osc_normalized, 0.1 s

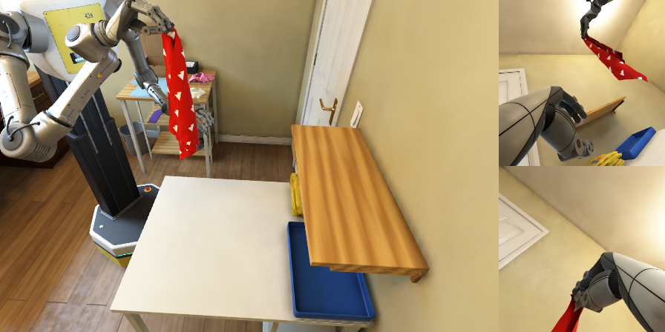R 649 -69 1512, 86 44 -28, 24 13 96, 0, tips 18 45 134, 26 53 135, 6 51 136, -11 47 129. L 526 198 1007, 89 -23 -40, -39 10 -92, 42, tips 14 -22 134, 25 -80 135, 7 -80 136, -11 -81 131. Base. Camera 1218 -618 1697, -37 66 -65, 86 51 4

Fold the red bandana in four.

[0.001, -0.006, -0.001, 0.004, -0.001, 0.000, 1.00, 0.000, 0.000, 0.000, 0.000, 0.000, 0.000, 0.000, 0.000, 0.000, 0.000, 0.000, 0.000, 0.000, -0.004, 0.000, 0.000, 0.000, 0.000, 0.19, 0.000, 0.000, 0.000, 0.000, 0.000, 0.000, 0.000, 0.000, 0.000, 0.000, 0.000, 0.000, 0.009, -0.178, 0.062]
